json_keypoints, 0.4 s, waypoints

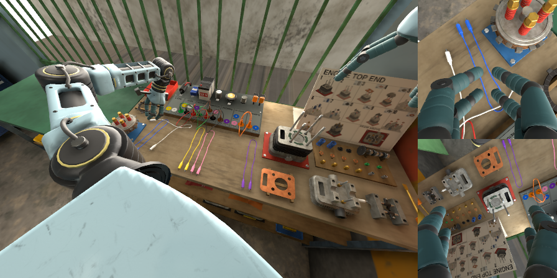R 548 -25 1228, 0 0 -100, 0 100 0, 112, tips 19 -66 131, 19 66 131, -19 66 131, -19 -66 131. L 285 584 918, -49 11 -87, 24 97 -2, 11, tips 19 14 131, 19 -13 131, -19 -14 131, -19 14 131. Base. Head 43 54. Camera 107 53 1401, 43 40 -81, 68 -74 0
{"right": {"points": [547.9, -24.5, 1347.9, 548.1, -90.5, 1228.0, 548.0, 41.2, 1227.8], "thumb": [18.6, -65.9, 131.2], "index": [18.6, 65.7, 131.2], "middle": [-18.6, 65.7, 131.2], "ring": [-18.6, -65.7, 131.2]}, "left": {"points": [343.7, 570.9, 1022.1, 288.7, 598.5, 917.9, 281.4, 568.5, 918.4], "thumb": [18.6, 13.6, 131.3], "index": [18.6, -13.4, 131.2], "middle": [-18.6, -13.7, 130.8], "ring": [-18.6, 13.5, 131.0]}, "base": [0.0, 0.0, 0.000], "head": [0.744, 0.938]}

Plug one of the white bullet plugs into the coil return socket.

{"right": {"points": [548.6, -24.3, 1347.8, 548.3, -90.4, 1228.0, 548.3, 41.3, 1227.7]}, "left": {"points": [393.5, 607.6, 987.4, 326.3, 651.7, 897.0, 314.4, 622.8, 897.1], "index": [18.6, -13.8, 131.3], "middle": [-18.6, -13.6, 130.9], "ring": [-18.6, 13.4, 131.0]}}
